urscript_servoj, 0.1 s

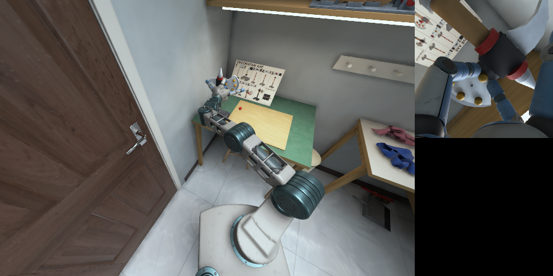R joints 50 -89 74 34 60 -10 19, 850 48 306, 94 -35 0, -2 -5 100, 20, tips 0 -20 157, 119 0 142, 0 20 157, -119 0 142. Torso joints 579. Base. Camera 17 163 767, 64 0 -77, 0 -100 0
servoj([0.8758, -1.5466, 1.2902, 0.5992, 1.0499, -0.1659, 0.3265])
rq_move(222)
set_thumb([0.000, -0.020, 0.157])
set_index([0.119, 0.000, 0.142])
set_middle([0.000, 0.020, 0.157])
set_ring([-0.119, 0.000, 0.142])
set_torso([0.579])
set_base([0.000, 0.000, 0.0000])

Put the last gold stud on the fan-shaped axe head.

servoj([0.8774, -1.5488, 1.2898, 0.5999, 1.0508, -0.1658, 0.3270])
rq_move(232)
set_thumb([0.000, -0.018, 0.156])
set_index([0.120, 0.000, 0.142])
set_middle([0.000, 0.016, 0.156])
set_ring([-0.120, 0.000, 0.142])
set_base([0.000, 0.000, -0.0001])
